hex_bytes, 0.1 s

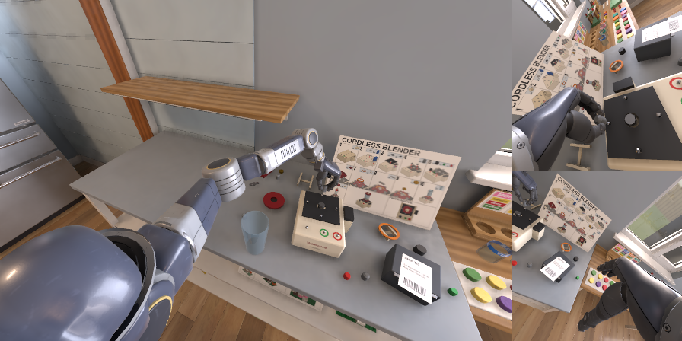R 505 316 58, 0 100 0, 48 0 88, 96, tips 15 -12 123, 21 106 124, 4 106 125, -13 107 122, -28 104 102. L 269 507 512, -1 100 -1, -100 -1 -2, 12, tips 15 -33 124, 23 -59 126, 6 -60 125, -10 -42 56, -22 -42 51. Base. Head 28 39. Camera 656, 0 64 77, 100 0 0

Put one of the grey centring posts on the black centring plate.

8057FC7FD8008008000008008008008008008008008008008008008008008008007FF7FE809800800800FFF800800800800800800800800800800800800800800800800800800800800
